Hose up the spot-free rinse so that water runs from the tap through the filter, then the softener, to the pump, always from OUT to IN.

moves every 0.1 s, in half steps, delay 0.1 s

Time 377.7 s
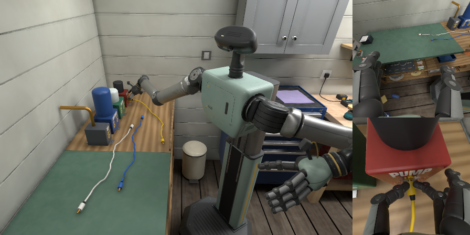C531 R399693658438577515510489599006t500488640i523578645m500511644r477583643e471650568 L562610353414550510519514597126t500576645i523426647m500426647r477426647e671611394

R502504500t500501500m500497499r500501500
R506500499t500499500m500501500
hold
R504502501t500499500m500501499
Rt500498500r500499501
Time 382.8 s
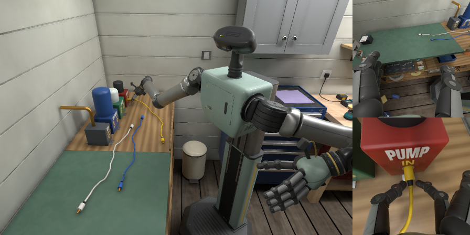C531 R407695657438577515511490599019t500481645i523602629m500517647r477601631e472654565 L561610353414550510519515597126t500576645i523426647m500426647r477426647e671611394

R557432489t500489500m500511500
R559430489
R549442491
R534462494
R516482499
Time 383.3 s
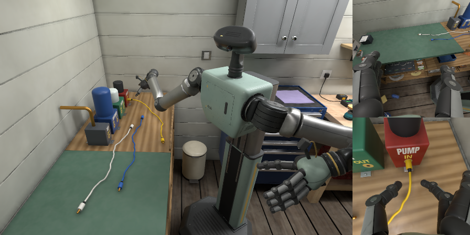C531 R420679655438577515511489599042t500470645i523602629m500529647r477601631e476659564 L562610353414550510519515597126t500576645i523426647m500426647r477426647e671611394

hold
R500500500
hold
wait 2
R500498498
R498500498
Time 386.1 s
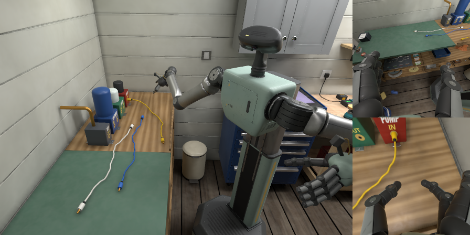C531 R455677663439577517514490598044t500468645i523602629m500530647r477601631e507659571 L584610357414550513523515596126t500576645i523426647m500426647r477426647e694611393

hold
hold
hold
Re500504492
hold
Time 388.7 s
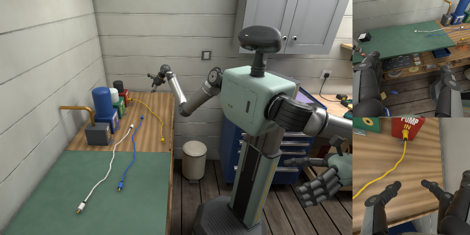C531 R452667649453580536498458591044t500468645i523602629m500530647r477601631e517670565 L584610357414550513523515596126t500576645i523426647m500426647r477426647e694611393

R505528383537466499500
R505520401524468505500
R504518409515466507500e566530466
R504518417507466505500e534524450
R503516431501472504500e497516434
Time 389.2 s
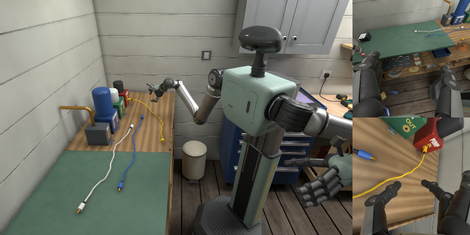C531 R453673619440566546475430567044t500468645i523602629m500530647r477601631e542683560 L584610357414550513523515596126t500576645i523426647m500426647r477426647e694611393

R502512449499480504500e468506437
R503510456497482504500e486504477
R503508456497482504500e554498557
R507508454493482503500e598488611
R510512451492480500500e585480596
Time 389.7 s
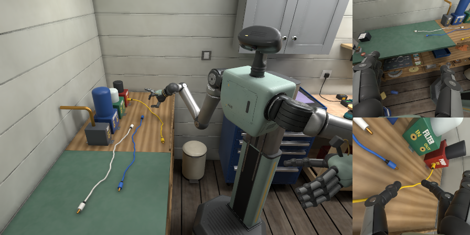C531 R454676602429563533465429561044t500468645i523602629m500530647r477601631e546685554 L583610356414550513523514596126t500576645i523426647m500426647r477426647e694611393

R510512449490480500500e557482560
R508512438488476500500e552478557
R511512425484472497500e555466572
R516514418479470494500e555452584
R520514418475472491500e546442588
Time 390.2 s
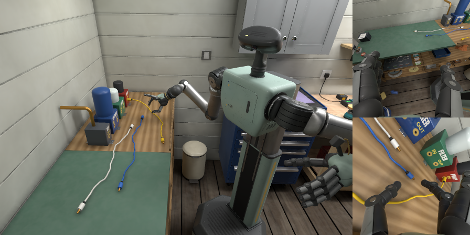C531 R457680586425566511452435559044t500468645i523602629m500530647r477601631e565679575 L584610356414550513523514596126t500576645i523426647m500426647r477426647e694611393

R520514418474474489500e533434590
R520512420474474487500e520428585
R522512421475474483500e507424579
R523512423477474481500e492426570
R522512427481472482500e482430562
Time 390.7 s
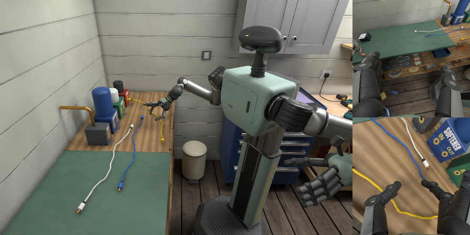C531 R463683563435573478431456558044t500468645i523602629m500530647r477601631e572661598 L584610357414550513523515596126t500576645i523426647m500426647r477426647e694611393

R524512431485470483500e472438550
R525510434487468483500e463454533
R525510436489466484500e455454530
R526510440493466484500e451452529
R528510442494466487500e451462521
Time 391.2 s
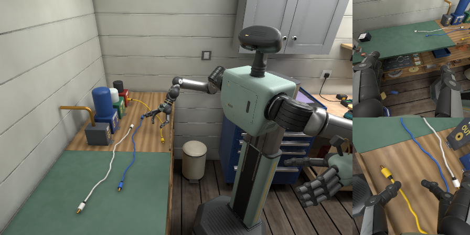C531 R471687544458578453411477540044t500468645i523602629m500530647r477601631e563646610 L584610357414550513523515596126t500576645i523426647m500426647r477426647e694611393

R529512445494466487500e447476510
R529510447494466487500
R525508454494470489500
R521506465496476491500
R514504478497486493500
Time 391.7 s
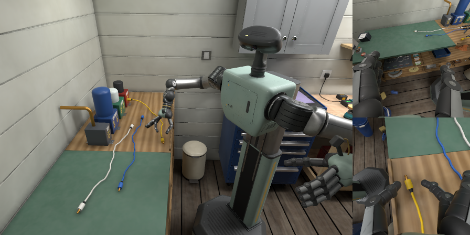C531 R479690529483579441402489513044t500468645i523602629m500530647r477601631e549638613 L584610357414550513523515596126t500576645i523426647m500426647r477426647e694611393

R506500491498494498500
hold
hold
hold
R495508503500496498500t500505500m500496500r500502498
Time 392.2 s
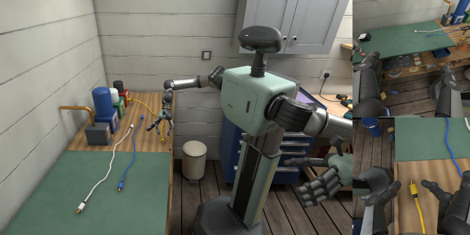C531 R481690525492578438400493504044t500468645i523602629m500530647r477601631e545637613 L584610357414550513523515596126t500576645i523426647m500426647r477426647e694611393

R487518506501490496500t500506500m500495500
R478530508501484496500m500495500
R475538511501482496500t500503500m500498500
R482536509500488498500t500510497i500498502m500486496r500501499
R493528505t500502500i500501500m500498500r500503497
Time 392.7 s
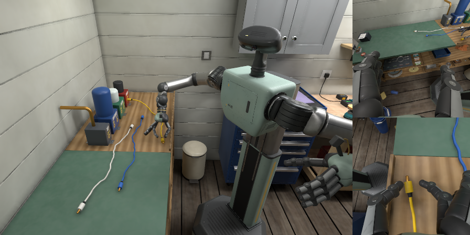C531 R477698527502579438400496492033t500474645i523602629m500525647r477600632e536632613 L584610357414550513523515596126t500576645i523426647m500426647r477426647e694611393

R500518502500500500500t500505499i500500501m500494499r500502498
R500512502t500498501i500501499m500504502r500504496
R490506500
R477502502i500501499m500503501r500503498
R473500503
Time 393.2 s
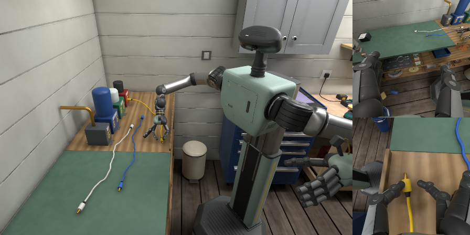C531 R475702527503578438400496491027t500477645i523603629m500521647r477599632e533631612 L584610357414550513523515596126t500576645i523426647m500426647r477426647e694611393

R473500503r500504497
R477500504r500502498
R483498503t500498500m500501500
R492490500t500494500m500505500
R502478500t500490500m500508500r500502498
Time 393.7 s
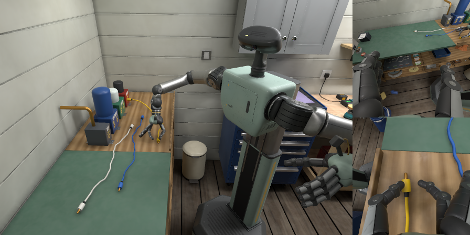C531 R469701528503579438400497491029t500476645i523603629m500522647r477601631e528628611 L584610357414550513523515596126t500576645i523426647m500426647r477426647e694611393

R517460507500500502500t500492500
R531448516499500504500t500496500
R533456519499500506500e547516511
R528470516e535500511
R515484509e517494507
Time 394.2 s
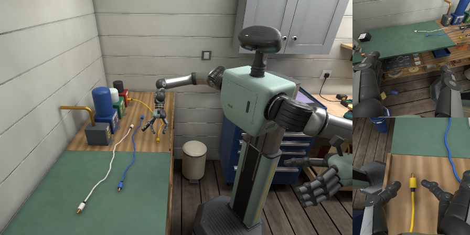C531 R474691531500578438401493492044t500468645i523603629m500530647r477601631e535631613 L584610357414550513523515596126t500576645i523426647m500426647r477426647e694611393

Re504496503
hold
hold
R498512498500504502500t500502500m500498500r500502498
R494526497500512502500t500505500m500494500
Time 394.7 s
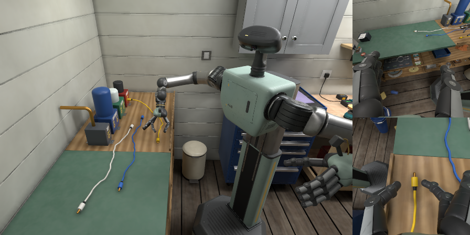C531 R475690532500578438401493492045t500468645i523603629m500530647r477601631e537630614 L584610357414550513523515596126t500576645i523426647m500426647r477426647e694611393

R489542496500518500500t500505500
R487554495500522500500t500505500m500494500
R491550496500516502500t500505500
R496538499t500509498i500498502m500487496r500502498
R500526502t500501500i500499500m500499500r500503497
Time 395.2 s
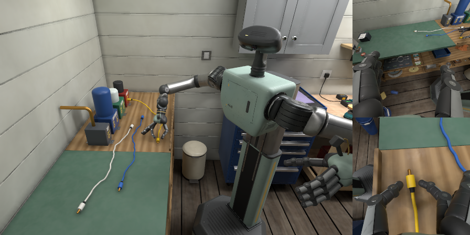C531 R472701530490578438400493506032t500473645i523603629m500523647r477600632e541636613 L584610357414550513523515596126t500576645i523426647m500426647r477426647e694611393

R502518500t500501500i500500499m500501500r500504496
R502508500i500501499r500504496
Rt500500501m500499501r500503497
Rt500503501m500496500
Rt500503501
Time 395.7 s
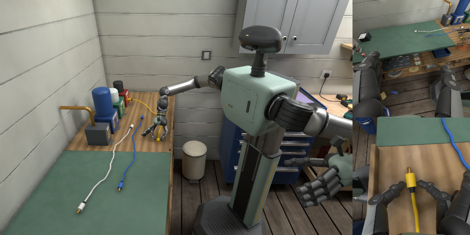C531 R472705530490578438400492506025t500478644i523603629m500521647r477599632e541637612 L584610357414550513523515596126t500576645i523426647m500426647r477426647e694611393

Rt500503501m500495500
Rt500504500m500495500
Rt500505500
Rt500507498i500499501m500490496r500503497
Rt500520491i500495505m500471484r500501499
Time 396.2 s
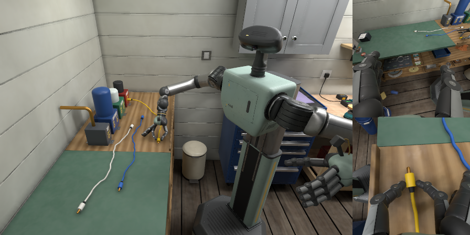C531 R473705531490578438400493506019t500480645i523603629m500517647r477599633e541637612 L584610357414550513523515596126t500576645i523426647m500426647r477426647e694611393

Rt500531483i500494505m500456470r500498502
Rt500533481i500494505m500455468r500495504
Rt500533481i500494505m500454466r500494504
Rt500533481i500494505r500494504
Ri500493505r500495503
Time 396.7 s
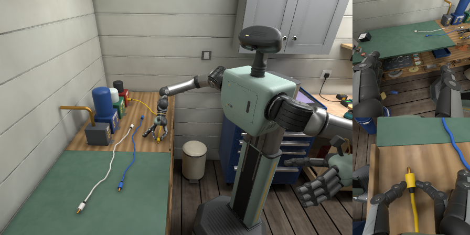C531 R472705530490578438400492506014t500483644i523596635m500515645r477592637e541637612 L584610357414550513523515596126t500576645i523426647m500426647r477426647e694611393

Rr500493504
hold
R498500502i500496503m500453465r500493504
R491478506500504500500i500495503r500494503
R480454517500508500500
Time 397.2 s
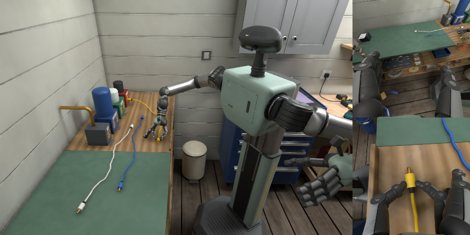C531 R472705531490578438401492507014t500483644i523589640m500514646r477584642e541637612 L584610357414550513523515596126t500576645i523426647m500426647r477426647e694611393

R459444533500514500500t500528485i500499501m500459472r500495502e493480507
R437446549500522500500t500523489i500496502m500465480r500493503e487478506
R430460556500528500500t500517493m500473487r500493503
R430476554500534500500i500499501r500496502
R442490546500536500500t500516493i500499500m500474487
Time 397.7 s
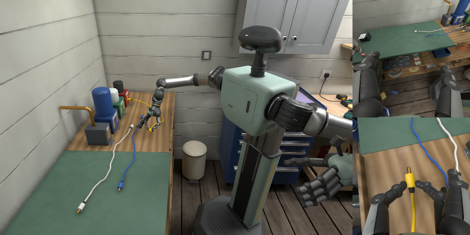C531 R457692542478578442404492526015t500482644i523582644m500515646r477575646e540633613 L584610357414550513523515596126t500576645i523426647m500426647r477426647e694611393

R452496539502538502500t500519492m500471485r500501499
R456498536502538502500t500523490i500502499m500466481r500502499
R457498534502538500500t500526487i500499500m500462476
R457498532500538500500t500529485i500499500m500458472r500502499
R455498534500538502500t500532482i500501499m500455467e496502497
